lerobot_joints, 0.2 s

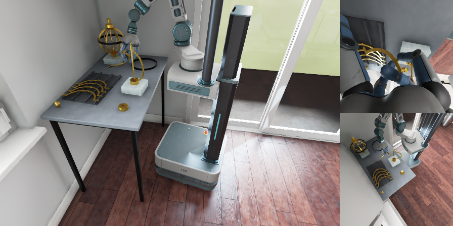R joints 49 -60 9 129 -25 32 -123, 465 57 909, 6 38 -92, -86 49 14, 84, tips 0 -126 136, 16 0 157, 0 -23 99, -15 0 157. Torso joints 567. Base. Camera -201 1130 1457, 26 -74 -62, -94 -34 2
{"j1.pos": 49.4, "j2.pos": -59.8, "j3.pos": 8.9, "j4.pos": 128.5, "j5.pos": -25.1, "j6.pos": 32.0, "j7.pos": -123.3, "grip.pos": 52, "thumb_x.pos": 0.0, "thumb_y.pos": -126.2, "thumb_z.pos": 135.8, "index_x.pos": 15.7, "index_y.pos": 0.0, "index_z.pos": 156.7, "middle_x.pos": 0.0, "middle_y.pos": -23.5, "middle_z.pos": 98.6, "ring_x.pos": -15.3, "ring_y.pos": 0.0, "ring_z.pos": 156.6, "t1.pos": 567.0, "forward.pos": 0.0, "left.pos": 0.0, "turn_left.pos": 0.0}

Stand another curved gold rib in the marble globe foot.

{"j1.pos": 52.1, "j2.pos": -53.2, "j3.pos": 9.7, "j4.pos": 128.4, "j5.pos": -41.6, "j6.pos": 41.1, "j7.pos": -110.9, "grip.pos": 52, "thumb_x.pos": 0.0, "thumb_y.pos": -126.3, "thumb_z.pos": 135.7, "index_x.pos": 3.0, "index_y.pos": 0.0, "index_z.pos": 150.1, "middle_x.pos": 0.0, "middle_y.pos": -23.5, "middle_z.pos": 99.1, "ring_x.pos": -2.0, "ring_y.pos": 0.0, "ring_z.pos": 149.4, "t1.pos": 567.0, "forward.pos": 0.0, "left.pos": 0.0, "turn_left.pos": 0.0}
